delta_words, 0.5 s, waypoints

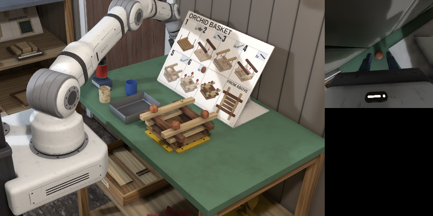R 131 800 1695, 36 93 5, 15 -1 -99, 41. Base. Camera 828, 2 53 85, 100 -3 0

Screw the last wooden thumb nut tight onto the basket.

R right 4 down 11 away 1 tipaway 0 close 40
